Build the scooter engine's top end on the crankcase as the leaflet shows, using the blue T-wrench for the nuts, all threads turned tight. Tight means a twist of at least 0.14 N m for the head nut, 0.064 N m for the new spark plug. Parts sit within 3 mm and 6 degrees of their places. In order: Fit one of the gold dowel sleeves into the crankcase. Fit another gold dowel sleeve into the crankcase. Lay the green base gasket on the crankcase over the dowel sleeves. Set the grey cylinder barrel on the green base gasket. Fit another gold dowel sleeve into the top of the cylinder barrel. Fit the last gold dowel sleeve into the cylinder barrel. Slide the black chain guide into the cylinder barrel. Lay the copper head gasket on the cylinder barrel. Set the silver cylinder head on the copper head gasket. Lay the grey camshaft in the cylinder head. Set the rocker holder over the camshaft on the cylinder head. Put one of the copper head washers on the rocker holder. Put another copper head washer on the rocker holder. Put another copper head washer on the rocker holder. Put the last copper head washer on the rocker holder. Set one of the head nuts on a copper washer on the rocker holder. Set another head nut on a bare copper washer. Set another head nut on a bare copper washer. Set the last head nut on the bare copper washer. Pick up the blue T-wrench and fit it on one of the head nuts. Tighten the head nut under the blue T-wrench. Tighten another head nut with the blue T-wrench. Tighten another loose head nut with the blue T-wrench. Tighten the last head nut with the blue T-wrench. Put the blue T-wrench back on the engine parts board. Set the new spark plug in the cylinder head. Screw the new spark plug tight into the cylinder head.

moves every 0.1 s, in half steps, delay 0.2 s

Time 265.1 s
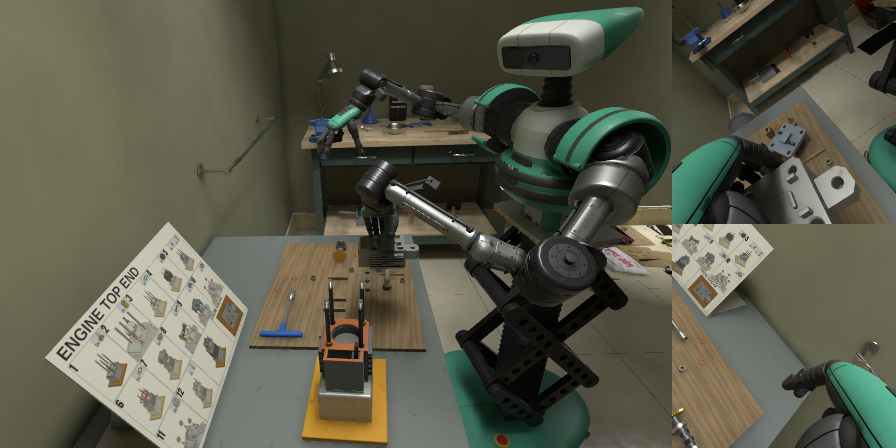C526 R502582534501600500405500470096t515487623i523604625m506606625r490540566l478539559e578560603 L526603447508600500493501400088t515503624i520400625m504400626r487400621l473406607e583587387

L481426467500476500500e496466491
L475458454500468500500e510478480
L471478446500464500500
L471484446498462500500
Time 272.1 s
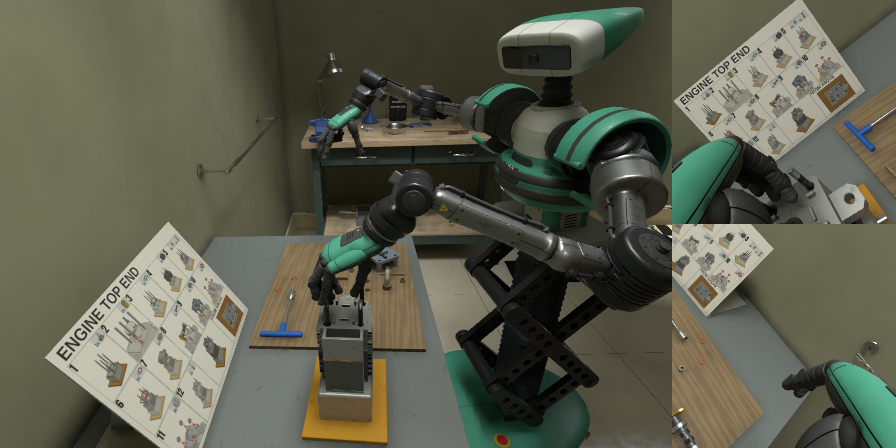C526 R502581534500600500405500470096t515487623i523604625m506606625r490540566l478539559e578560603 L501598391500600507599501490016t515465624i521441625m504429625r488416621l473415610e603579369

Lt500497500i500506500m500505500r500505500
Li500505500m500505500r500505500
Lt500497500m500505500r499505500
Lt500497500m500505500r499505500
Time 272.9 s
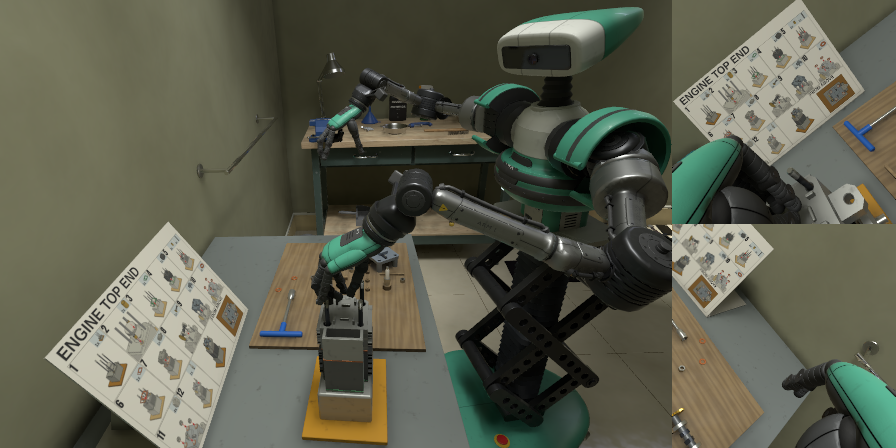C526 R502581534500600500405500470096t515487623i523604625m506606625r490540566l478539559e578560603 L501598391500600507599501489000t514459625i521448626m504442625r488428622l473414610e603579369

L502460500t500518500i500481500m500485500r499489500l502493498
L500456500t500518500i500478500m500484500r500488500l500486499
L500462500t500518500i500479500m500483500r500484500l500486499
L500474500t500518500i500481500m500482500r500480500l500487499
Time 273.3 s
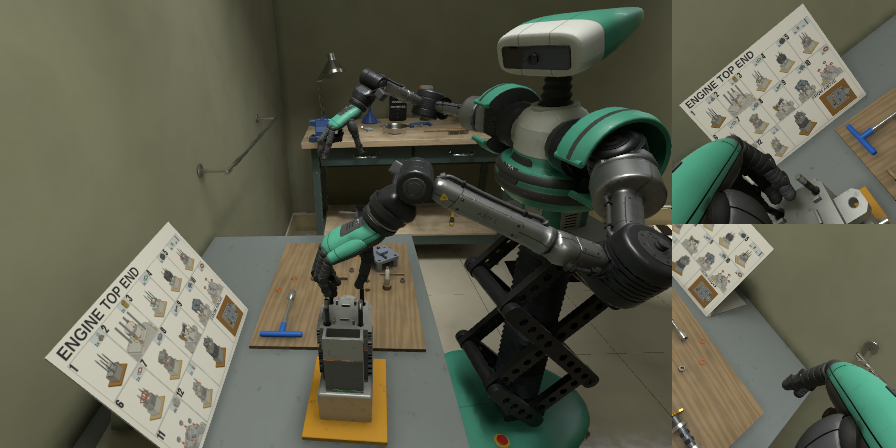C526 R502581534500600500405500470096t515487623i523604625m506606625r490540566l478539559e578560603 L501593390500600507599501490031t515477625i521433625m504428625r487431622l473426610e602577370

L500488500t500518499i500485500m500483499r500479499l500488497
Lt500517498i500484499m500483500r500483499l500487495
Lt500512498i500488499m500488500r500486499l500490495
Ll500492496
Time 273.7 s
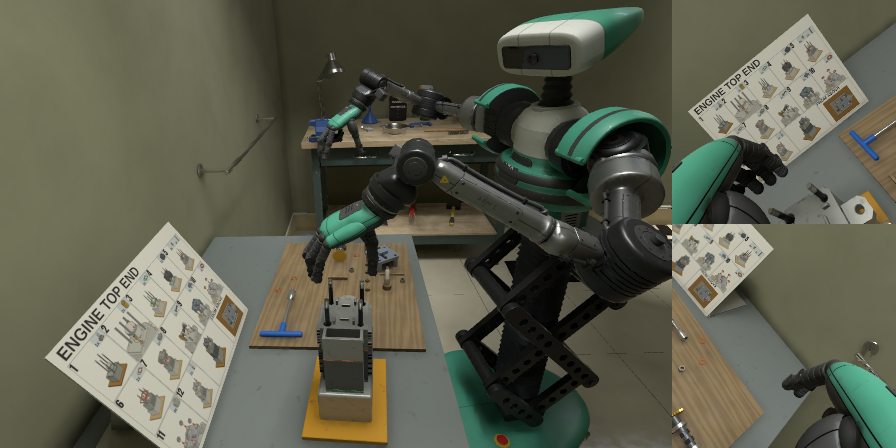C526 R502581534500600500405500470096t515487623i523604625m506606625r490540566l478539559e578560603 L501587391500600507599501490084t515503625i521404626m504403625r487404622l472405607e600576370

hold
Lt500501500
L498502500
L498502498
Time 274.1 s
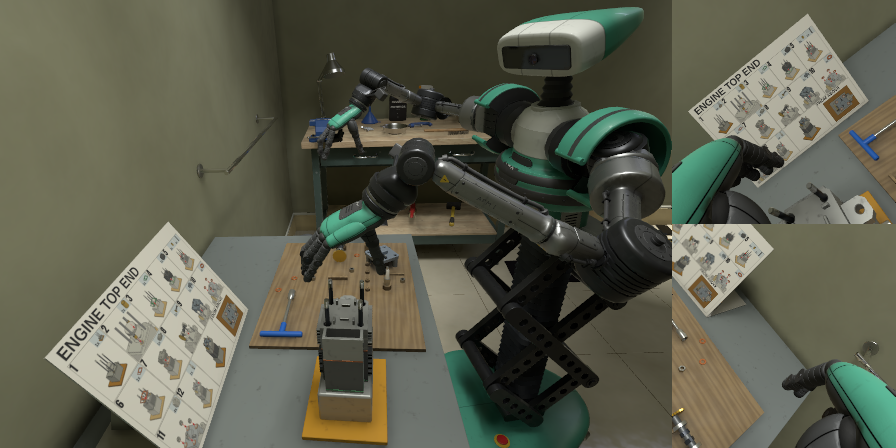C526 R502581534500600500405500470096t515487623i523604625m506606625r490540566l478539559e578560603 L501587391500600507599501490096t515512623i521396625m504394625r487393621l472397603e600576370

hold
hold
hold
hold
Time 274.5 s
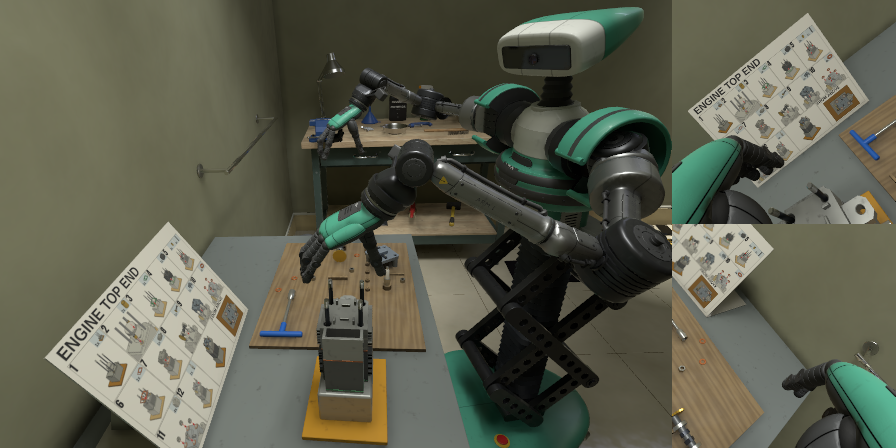C526 R502581534500600500405500470096t515487623i523604625m506606625r490540566l478539559e578560603 L500587390500600507599501490096t515512623i521396625m504394625r487393621l472396602e599576370

Li501498499r500506501l500501500
Li502498499m501499500r500535498l501517506
Li503498499m502499500r502562473l505548500
Lm502500500r503553452l507559473
Lr502526454l504541451
Lr501505476l502513463
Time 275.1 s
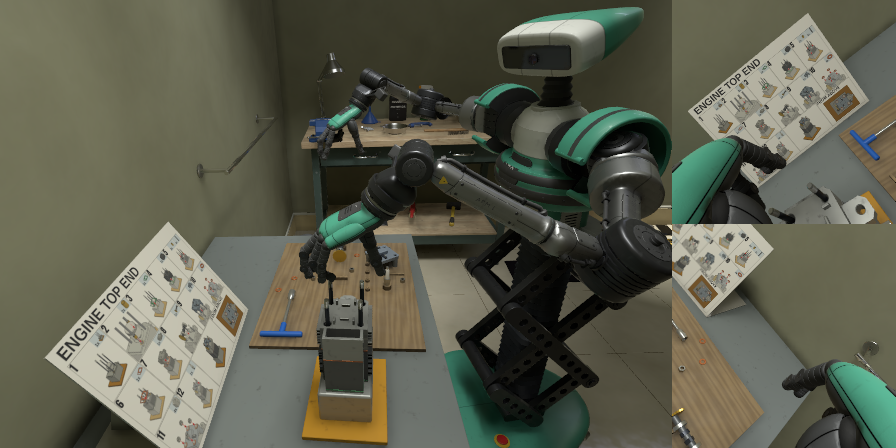C526 R502581534500600500405500470096t515487623i523604625m506606625r490540566l478539559e578560603 L500587390500600507599501490096t515512623i523399626m506393625r489456594l477449601e599576370

Ll499499482
Lr500500498l500498495
L501504508t500498501i500498500m500501500r500499496l500499496
L501514524500498500500t500493502i500501500m500504500l501500497
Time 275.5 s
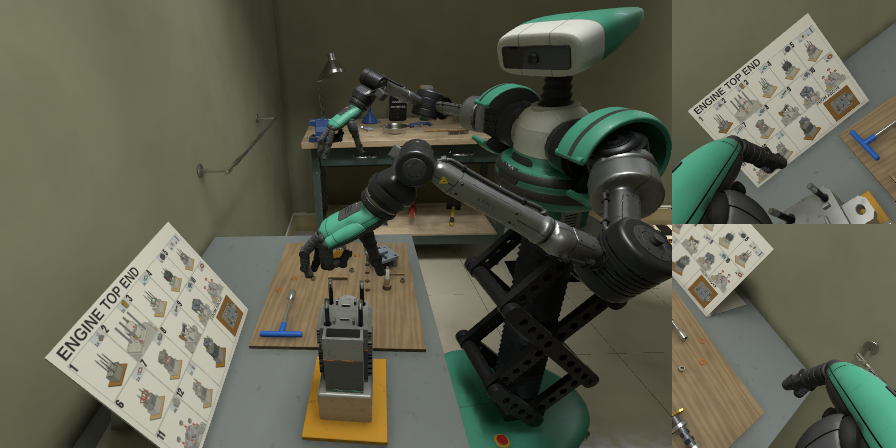C526 R502581534500600500405500470096t515487623i523604625m506606625r490540566l478539559e578560603 L500587390500600507599501490096t515512623i523399626m506394625r490460570l478461561e599576370

L500526543498496500500t500496501i500502500m500504500l501500499
L500540565498496500500t500496501i500502500m500505500
L501550579498494500500t500496500i500504500m500505500
L500554587498494498500i500504500m500505500
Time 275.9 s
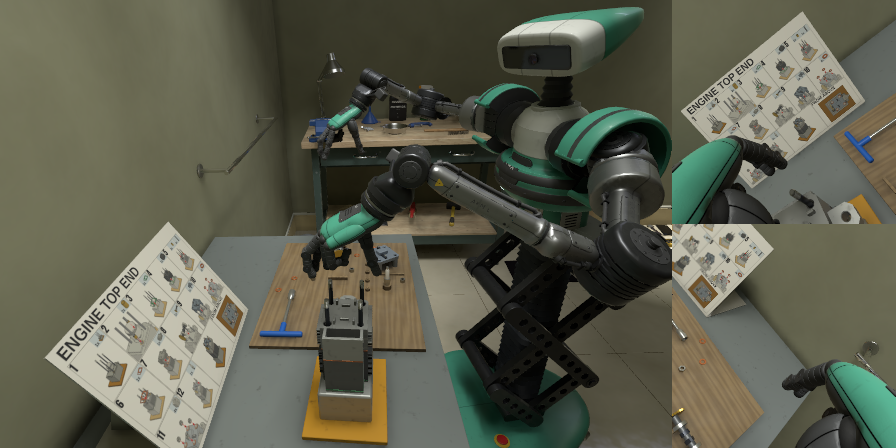C526 R502581534500600500405500470096t515487623i523604625m506606625r490540566l478539559e578560603 L500593399500600507600501492093t515507624i523400626m506398625r490460566l479461559e599578371

L500554587498494498500t500493500i500504500m500508500
L501556589496494501500t500493500i500503500m500505500
L501556589496494501500t500492500i500508500m500508500
L501554589498492500500t500493500i500509500m500505500e471524532
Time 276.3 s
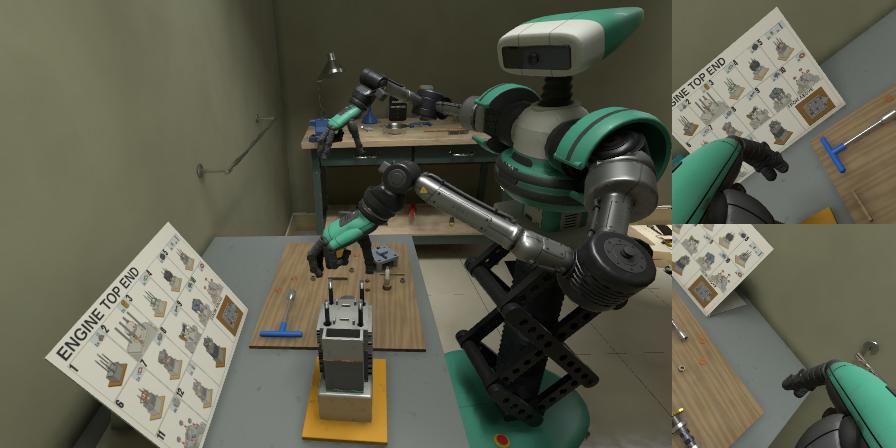C526 R502581534500600500405500470096t515487623i523604625m506606625r490540566l478539559e578560603 L500605418500600504600500497078t515499625i523406626m506407625r490460566l479461559e595584375

L501556589498492498500t500491500i500510500m500508500e470524536
L501554589498494498500t500492500i500503500m500505500e467526543
L501556589498494500500t500492500i500506500m500508500
L500556587496494501500t500493500i500504500m500505500
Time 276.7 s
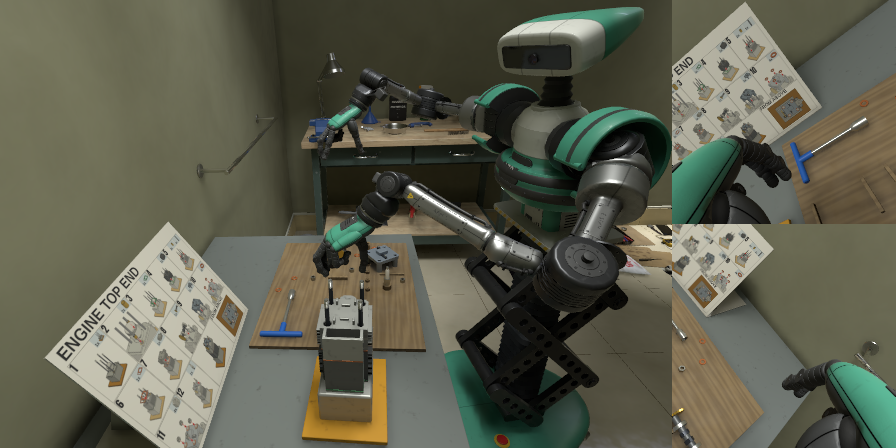C526 R502581534500600500405500470096t515487623i523604625m506606625r490540566l478539559e578560603 L500617437500600503600500502058t515489625i523416626m506415625r490460566l479461559e589590384

L500554587496494501500i500508500m500508500
L500552586498494500500i500505500
L500546575498494500500t500496500i500506500m500505500
L500534555498496500500i500506500m500505500
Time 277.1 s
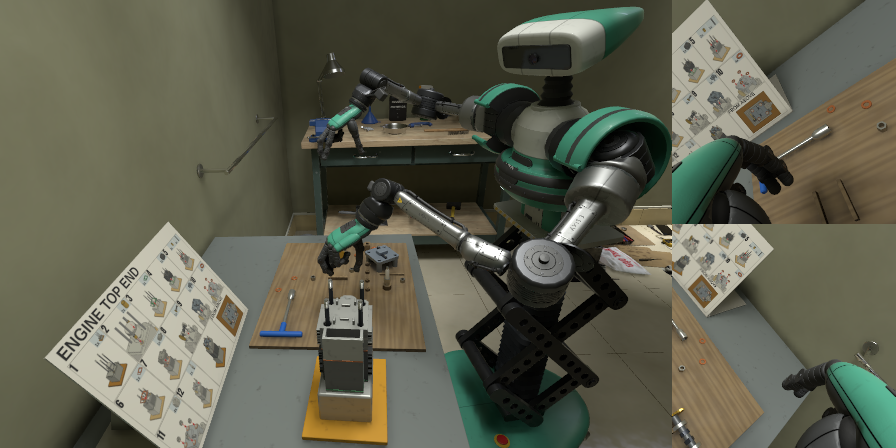C526 R502581534500600500405500470096t515487623i523604625m506606625r490540566l478539559e578560603 L500629456500600501600500507044t515482625i523424626m506424625r490460566l479461559e582597396

L500520535498498500500t500495500i500506500m500505500
L501508514t500496499i500503499m500502499
Lt501485497i500507498m500506498r500500498l500500498
Lt500497500i500502500m500501500r500500499l500501500
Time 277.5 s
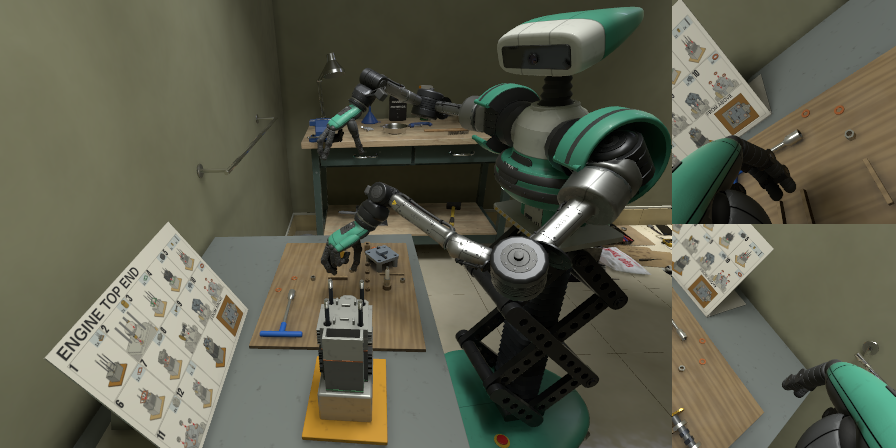C526 R502581534500600500405500470096t515487623i523604625m506606625r490540566l478539559e578560603 L500634465501600500600499509033t515477625i523430626m506429625r490460566l479461559e580599402

Lt501493499i500504500m500504500r500500498l500500499
L500500500t500506501i500497501m500499501r500500501l500500501 B500497497
B499488488
B497476476
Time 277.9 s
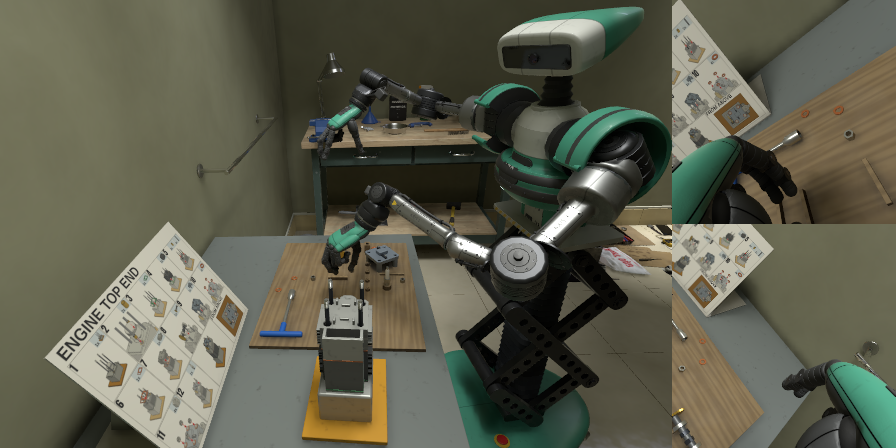C526 R502581534500600500405500470096t515487623i523604625m506606625r490540566l478539559e578560604 L500634465500600500600500509022t516470624i523434625m506432625r490460565l479461558e579599403

B495466466
B494461460
B494461460
B495467466
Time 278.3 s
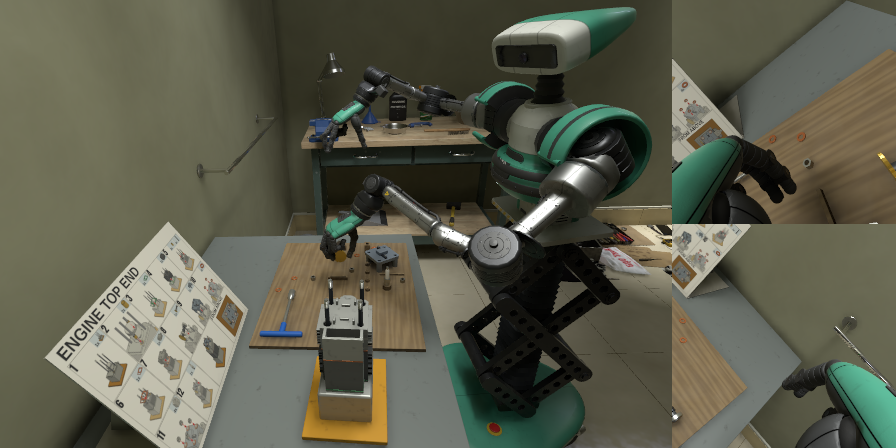C526 R506581555501600500402501478096t515487623i523604625m506606625r490540566l478539559e586560616 L498634487500600500600500501029t515475624i523431626m506431625r490460566l479461559e574599415

B497478477
L500500490
hold
hold
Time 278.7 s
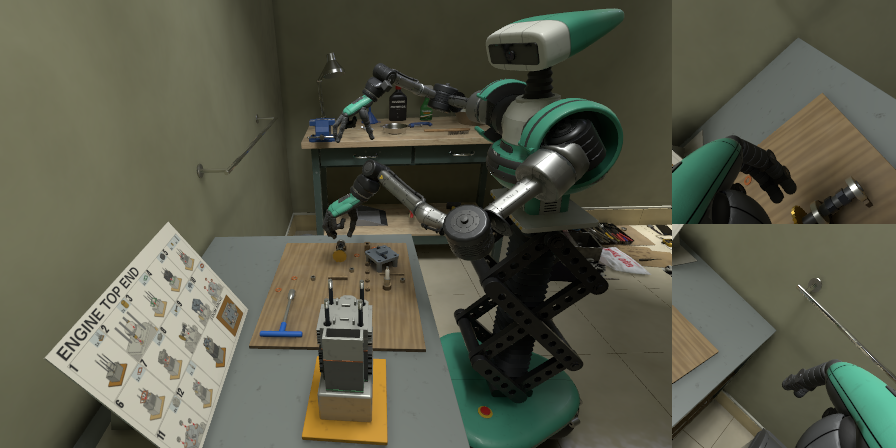C526 R513582580500600499401500486096t515487623i523604625m506606625r490540566l478539559e600560635 L499634512500600499600500492029t515475624i523431626m506431625r490460566l479461559e567599436

hold
hold
hold
hold
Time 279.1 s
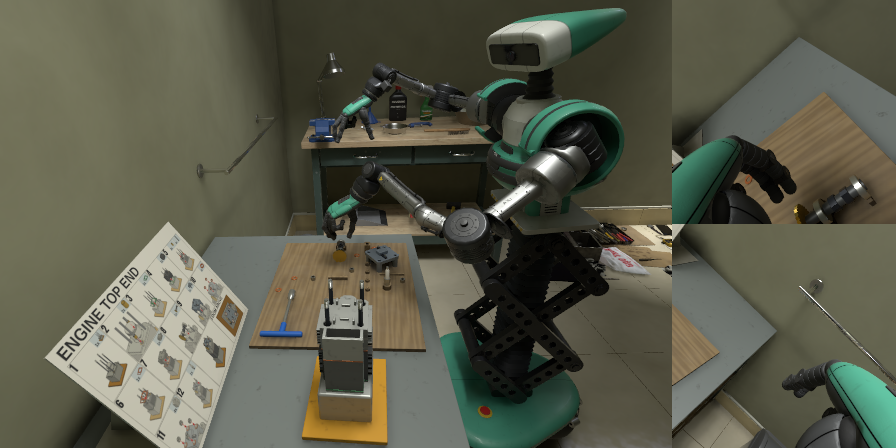C526 R513581579500600499401500486096t515487623i523604625m506606625r490540566l478539559e599560635 L499634511500600500600500492030t515475624i523431626m506431625r490460566l479461559e568599436

hold
hold
hold
L502512500
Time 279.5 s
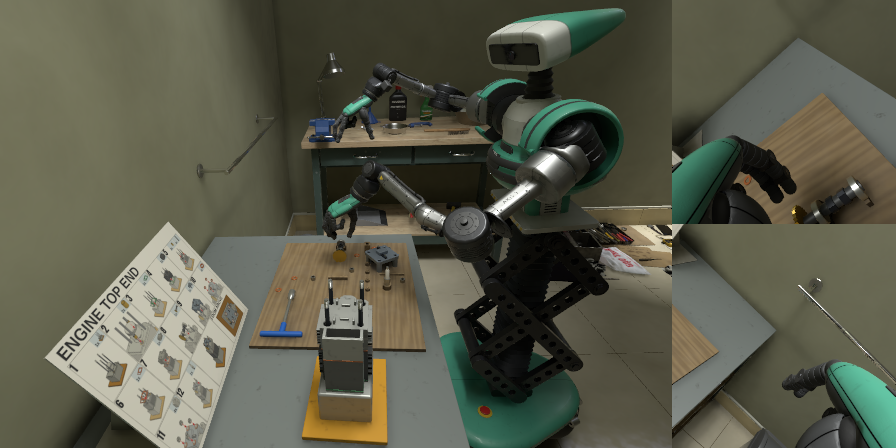C526 R513581579500600500401500486096t515487623i523604625m506606625r490540566l478539559e599560635 L499634511500600500600500492030t515475624i523431626m506431625r490460566l479461559e568599436

L502526500
L501532496
L501530496502498500500
L502518498
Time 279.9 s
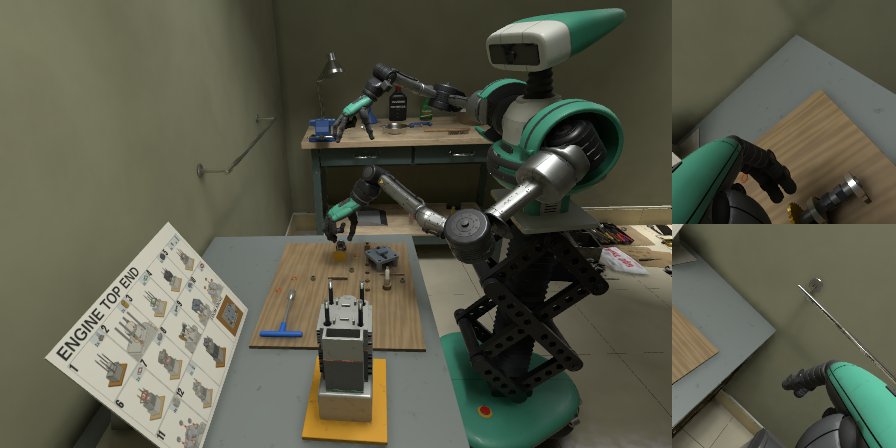C526 R513581579500600499401500486096t515487623i523604625m506606625r490540566l478539559e599560635 L499639511500600500600500492030t515475624i523431626m506431625r490460566l479461559e569601436

hold
hold
L497506517
L494512532
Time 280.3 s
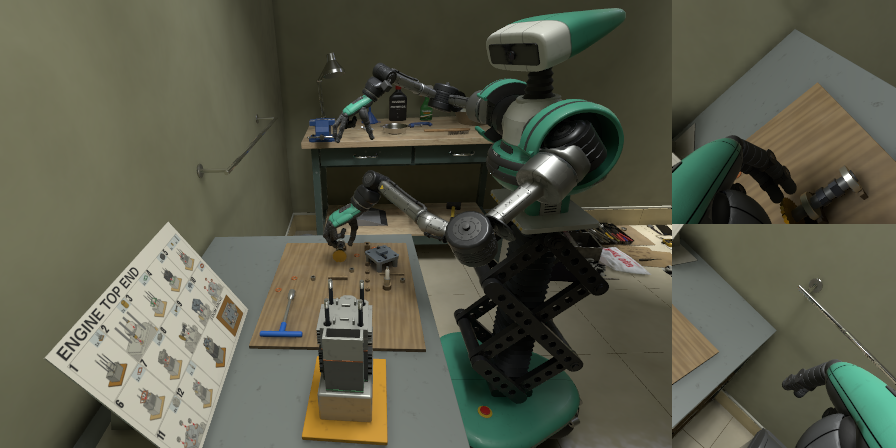C526 R513581579500600499401500486096t515487623i523604625m506606625r490540566l478539559e599560635 L499641511501600500600499493030t515475624i523431626m506431625r490460566l479461559e569602436

L493516540
L495518540498500502500
L499522527
L500524510
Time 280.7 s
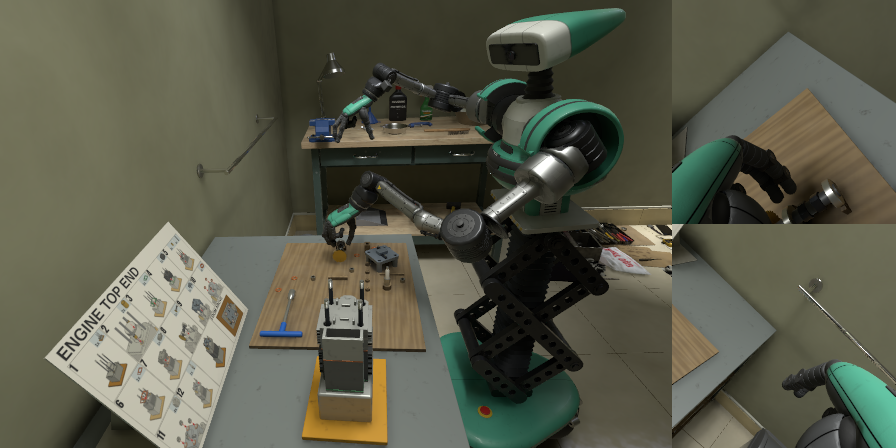C526 R513581579500600500401500486096t515487623i523604625m506606625r490540566l478539559e599560635 L498644517501600500600499493030t515475624i523431626m506431625r490460566l479461559e568603441

L500522500
L500516500
L500508500
hold
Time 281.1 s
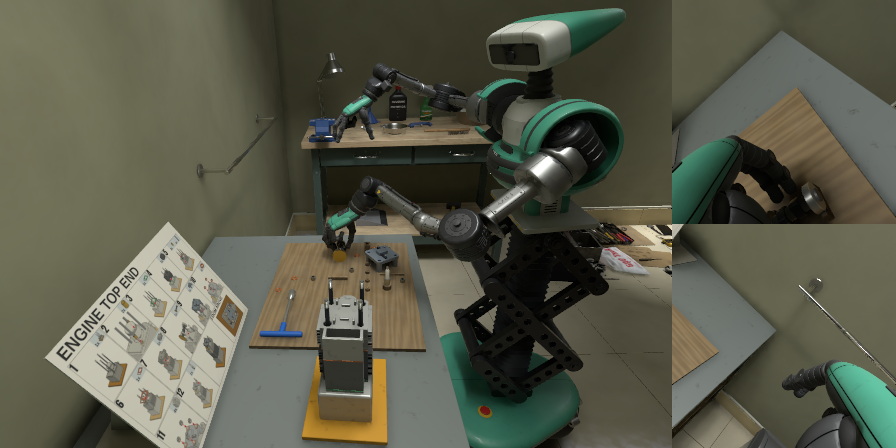C526 R513581579500600500401500486096t515487623i523604625m506606625r490540566l478539559e599560635 L498649520500600500600500493030t515475624i523431626m506431625r490460566l479461559e569604445

hold
Lt500494500i500506500m500505500
hold
Li500506500m500505500
L500500500t500496500i500506500m500505500
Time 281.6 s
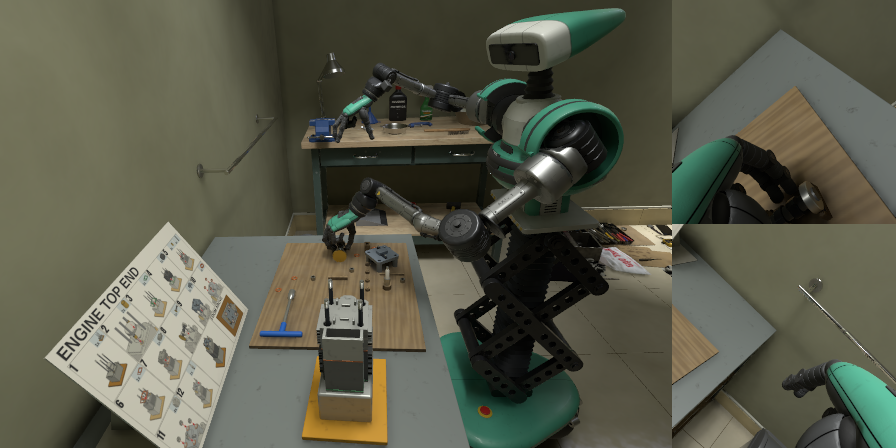C526 R513581579500600499401500486096t515487623i523604625m506606625r490540566l478539559e599560635 L498650520500600500600500493024t515472624i523434626m506433625r490460566l479461559e569605445

Lt499496500i500504500m500505500
Lt499496500i500500499m500505500
Lt501493498i499506498m500503498
Lt503478491i498514495m500510494r500500497l500500498
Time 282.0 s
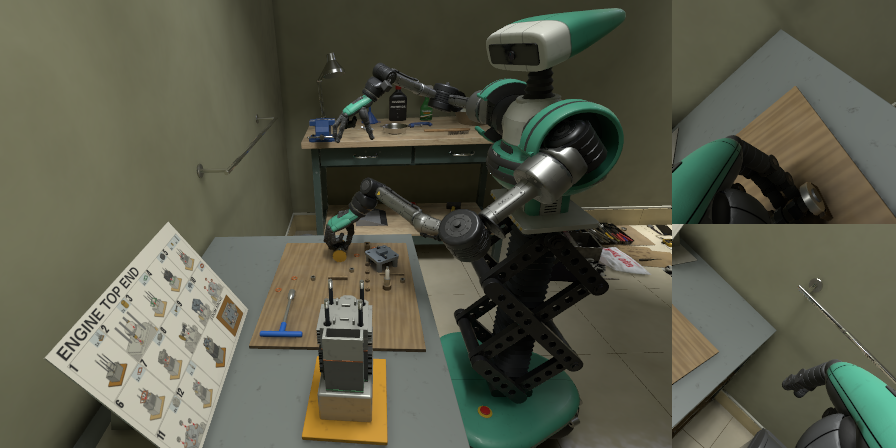C526 R513581579500600499401500486096t515487623i523604625m506606625r490540566l478539559e599560635 L498650520500600500600500493015t515468625i524439626m506438626r490460566l479461559e569605445

Lt505465482i497520492m499517491
Lt505462480i497521491m499518491r500500497l501500497
Li496522491m499518491r500500497
Lr500500497l501499498
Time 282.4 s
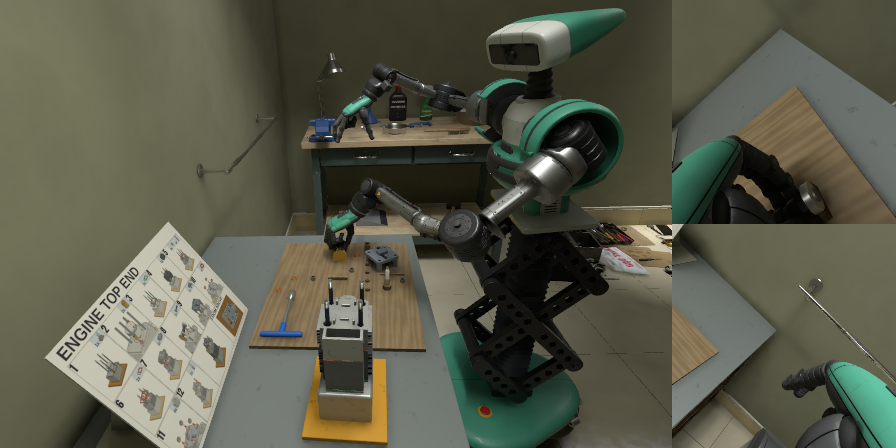C526 R513581579500600499401500486096t515487623i523604625m506606625r490540566l478539559e599560635 L498650520500600500600500493010t515465624i524440625m506440624r490460564l478461557e569605445

L502494500r500500497l501499498
L502486500t506464481i501523490r500500497l500500498
L500476500l500500498
L500464500t504464481i499522490r500499497l500500498e491484496
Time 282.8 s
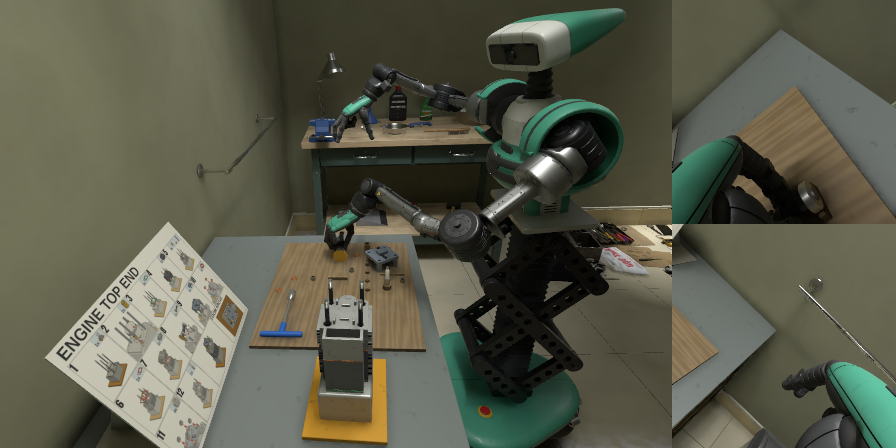C526 R513581579500600499401500486096t515487623i523604625m506606625r490540566l478539559e599560635 L498649520500600500600500493010t515465624i518440625m507440624r490460560l479460554e569604445

L500460500t504463480i492519491m497518490l500499498e489482494
L500460500
L500470500
Lt507463480i498522490m503516492r499499499l500499499
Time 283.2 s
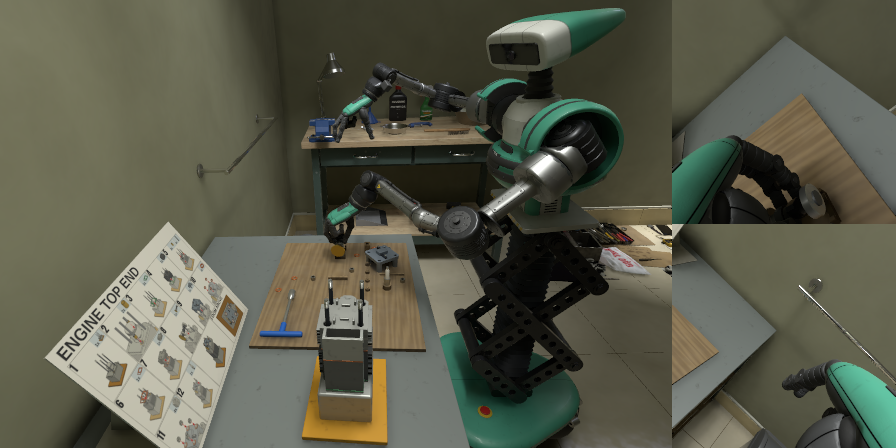C526 R513581579500600499401500486096t515487623i523604625m506606625r490540566l478539559e599560635 L498642520500600500600500493009t514465624i524441625m503440624r490459557l479459552e567601444

hold
hold
L500476500r500498499
L500452500
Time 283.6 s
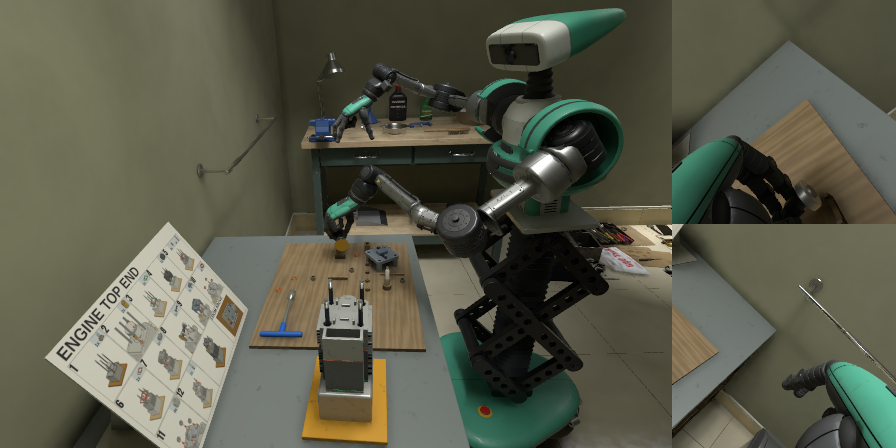C526 R513581579500600499401500486096t515487623i523604625m506606625r490540566l478539559e599560635 L498640520500600500600500493009t515465624i522440626m502442624r490458556l478458551e566601444

L500424500
L500404500t505464480
L500392500
L500388500e475452509
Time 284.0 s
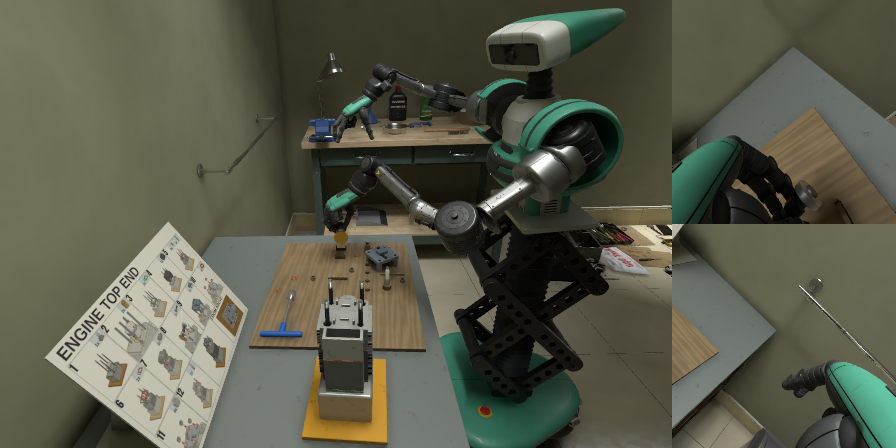C526 R513581579500600499401500486096t515487623i523604625m506606625r490540566l478539559e599560635 L498628519500600500600500493009t515465624i522440626m502442624r490457556l478458551e563597444

L500388500e474448511
L500386500t504464481i498523490e476448515
L499388496e479448516
L497390486e481446510
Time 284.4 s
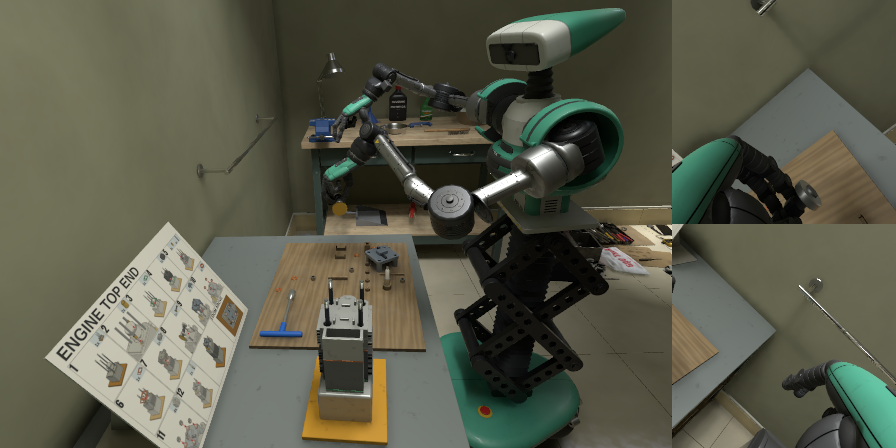C526 R513582579500600499401500486096t515487623i523604625m506606625r490540566l478539559e599560635 L498604519500600500600500493009t515465623i522440626m502442624r490457556l478458551e558586447

L500414455500502498500e492462481
L502440424500504500500e503480451
L501468400500504500500
L500488392500504498500t503464481m503516492
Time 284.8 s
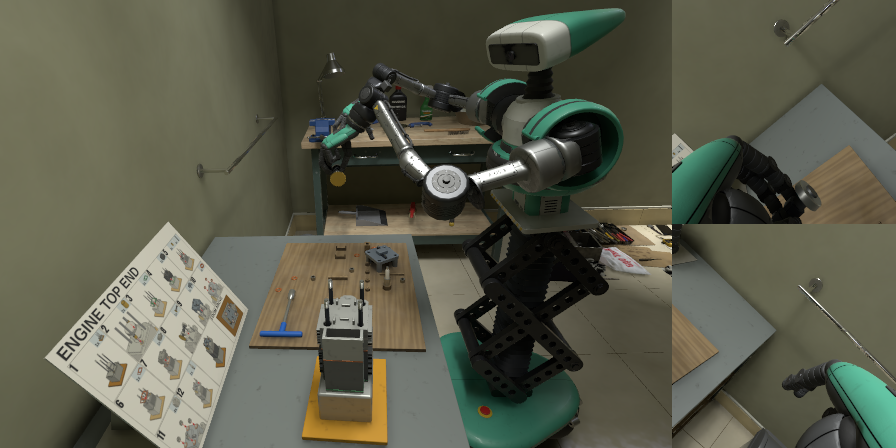C526 R513582579500600499401500486096t515487623i523604625m506606625r490540566l478539559e599560635 L498585515500600500600500492009t515465623i521440626m502442624r490457556l478458551e556579446

L499498390500504498500
L501500390500506500500
L501500390
L501498390498504498500
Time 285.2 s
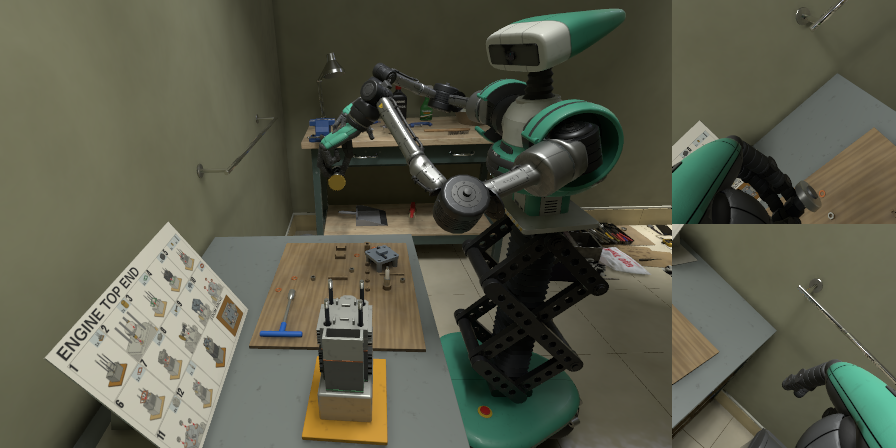C526 R513581579500600499401500486096t515487623i523604625m506606625r490540566l478539559e599560635 L498581493500600500599500489009t514465623i521440626m504441624r490457556l478458551e561580430

L501498390498506498500
L501498390
L501498390500504500500e553492437
L501498390500504500500
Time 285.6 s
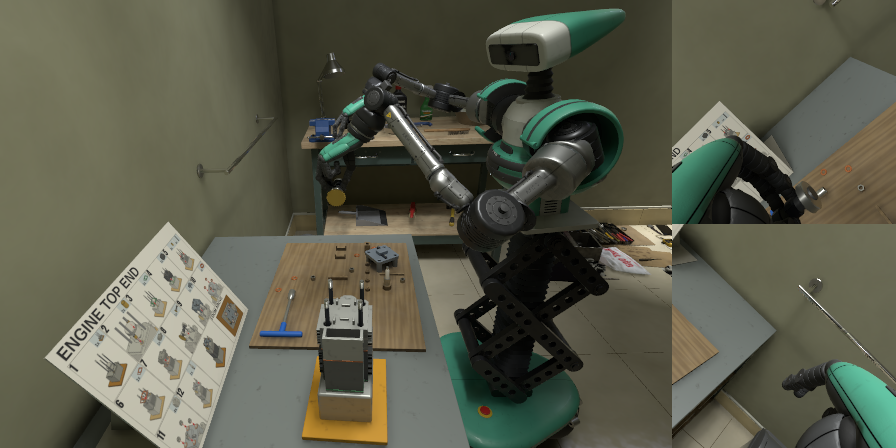C526 R513581579500600499401500486096t515487623i523604625m506606625r490540566l478539559e599560635 L498582466500600499599500485009t514465623i521440626m504441624r490457556l478458551e573582411

L501498390500504500500
L501500390498504500500
L501498390498504498500
L501498390500504498500
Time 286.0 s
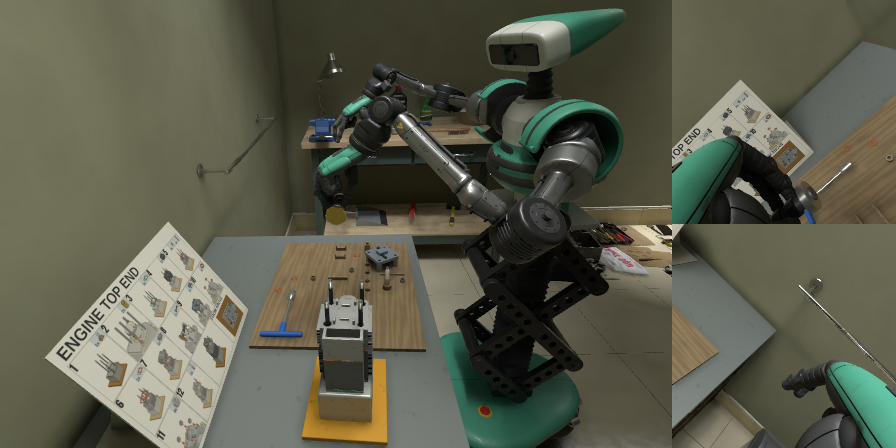C526 R513581579500600499401500486096t515487623i523604625m506606625r490540566l478539559e599560635 L498582442500600499598500482009t514465623i521440626m504441625r490457556l478458551e585579400

L501498390500504500500
L501498390498504500500
L501498390498504500500
L502498392500504500500
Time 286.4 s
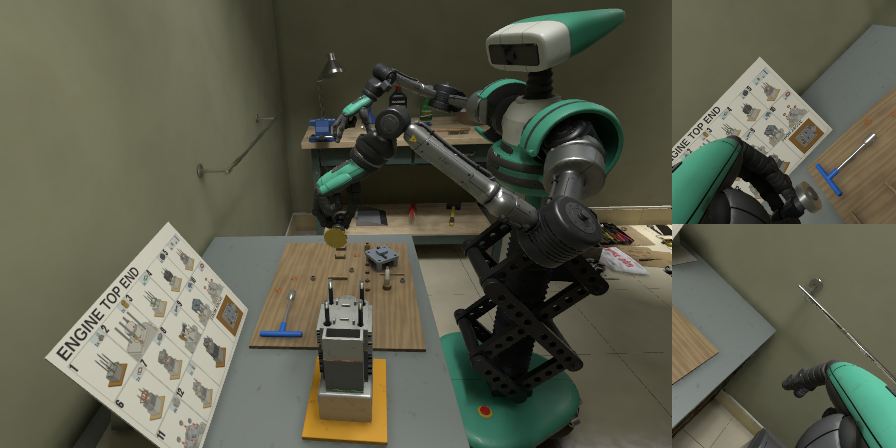C526 R513581579500600499401500486096t515487623i523604625m506606625r490540566l478539559e599560635 L499582417500600499598499479009t514465623i521440626m504441625r490457556l478458551e592577395

L502502394500504500500
L502508404498504500500
L501524441
L500534478
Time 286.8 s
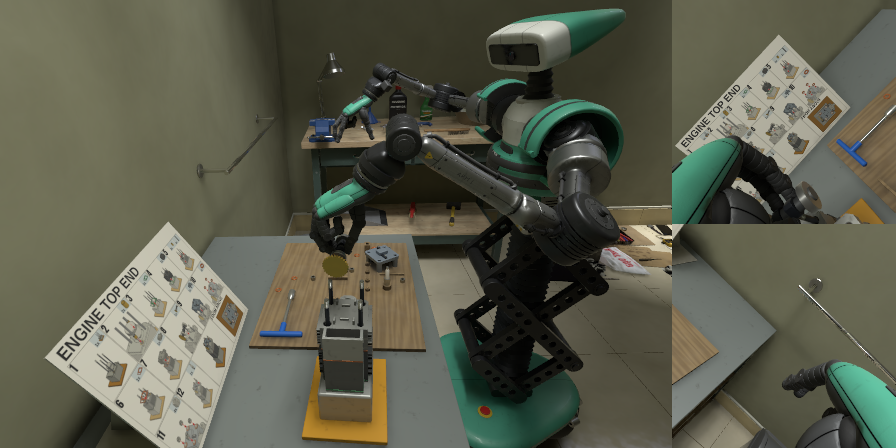C526 R513581579500600499401500486096t515487623i523604625m506606625r490540566l478539559e599560635 L499583394501600499597499476009t514465623i521440626m504441625r490457556l478458551e595574393

L502526498
hold
hold
hold
